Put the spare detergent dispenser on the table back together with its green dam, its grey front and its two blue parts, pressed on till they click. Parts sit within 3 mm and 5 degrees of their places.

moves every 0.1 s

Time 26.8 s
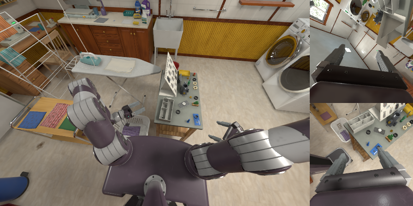C558 R596659298458574553562481576094e602550263 L480661344585507552450543576094e425589321

R500499499 L500499499
B500498501
B499494504
B498488509
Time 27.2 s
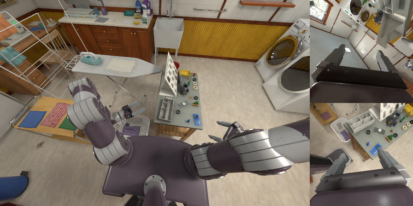C558 R597659298458574553562481576094e603550263 L481661344585507552451543576094e426589321

R501500499 L501499499 B497481513
B496474518
B495468522
B495462526
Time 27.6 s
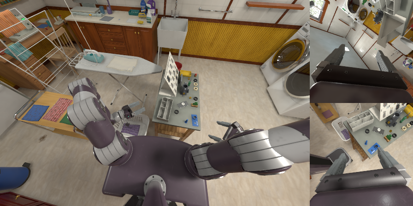C558 R597659298458574553562481576094e601550263 L481661344585507552451543576094e425589322

B494457530
B493451534
B493447537
B493442540
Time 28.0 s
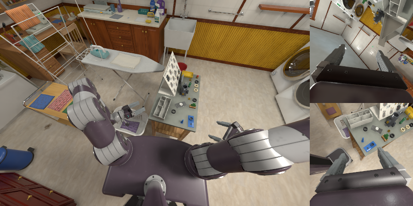C558 R597659298458574553562481576094e600550263 L481661344585507552451543576094e424589323

B492438543
B492434546
B492431548
B492429549
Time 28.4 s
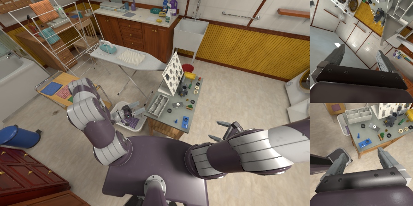C558 R596659298458574553562481576094e599550263 L480661344585507552450543576094e423589324

B491426551
B491425552
B491424552
B491423553
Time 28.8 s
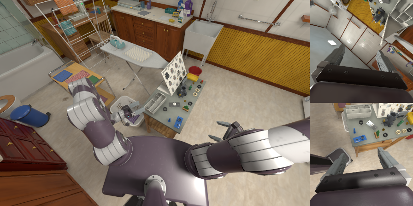C558 R596659298458574553562481576094e599550263 L480661344585507552450543576094e423589324

B491423553
B491424553
B491426552
B491428550
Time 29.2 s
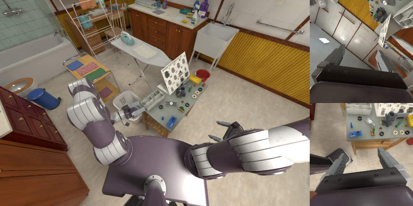C558 R596659298458573553562481576094e598550263 L480661344585507552450543576094e422589324

B492430548
B492432547
B492437544
B492440542
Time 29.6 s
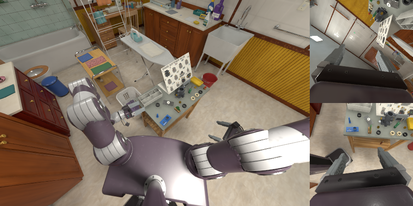C558 R596659298458573553562481576094e599550263 L480661344585507552450543576094e423589324

B493445538
B494450535
B494455531
B494460528
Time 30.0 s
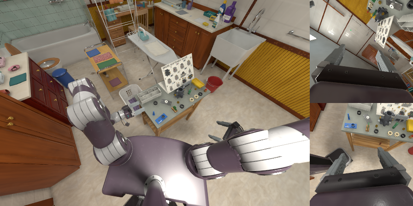C558 R596659298458574553562481576094e600550263 L480661344585507552450543576094e423589323

B495466524
B496472519
B497478515
B498485511
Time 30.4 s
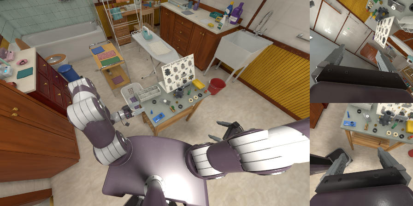C558 R596659298458573553562481576094e601550263 L480661344585507552450543576094e424589322

B499492506
B500495503
B502492508
B506483518
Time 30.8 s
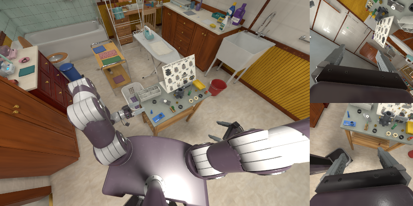C558 R597659298458574553562481576094e603550263 L481661344585507552451543576094e426589322

B510472529
B514462539
B518454548
B521447556
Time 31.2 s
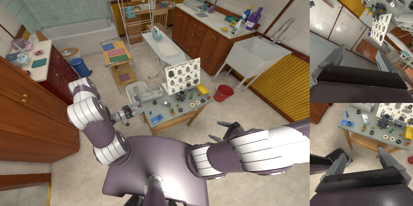C558 R597659298458573553562481576094e600550261 L481661344585507552451543576094e425589323

B524442562
B525438566
B527435569
B527435569
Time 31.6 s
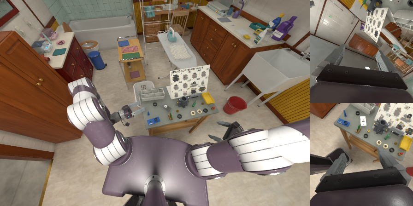C558 R596659298458574553562481576094e599550261 L480661344585507552450543576094e424589323

B526437568
B525440565
B523444560
B520450553
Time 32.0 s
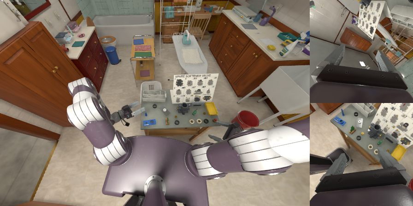C558 R596659298457573553562481576094e599550261 L480661344585507552450543576094e423589322

B516457545
B512467535
B509475526
B505486515
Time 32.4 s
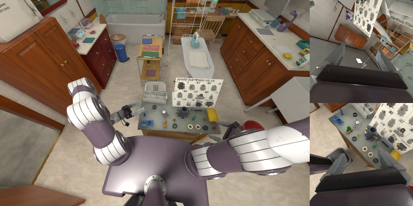C558 R595659298457574553562482576094e600549262 L479661344585507552450543576094e423589321

hold
hold
hold
hold
